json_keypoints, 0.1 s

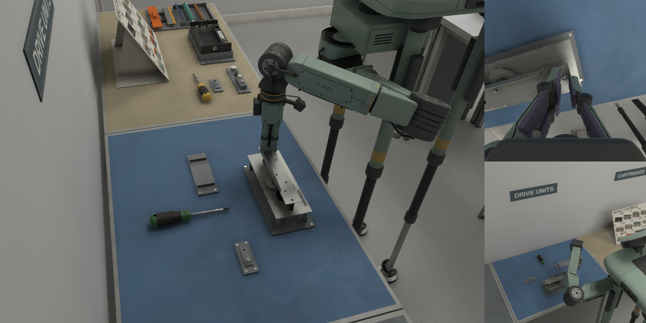R 494 160 103, 0 0 -100, -29 -96 0, 12. Base. Camera 831 999 814, -23 -72 -66, -96 28 2
{"arm": {"points": [493.5, 159.8, 223.1, 498.5, 175.7, 103.1, 489.3, 144.8, 103.0]}, "base": [0.0, 0.0, 0.000]}

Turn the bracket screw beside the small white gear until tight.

{"arm": {"points": [493.6, 158.3, 222.0, 491.7, 174.2, 102.0, 495.8, 141.4, 102.1]}, "base": [-0.1, 0.1, 0.000]}
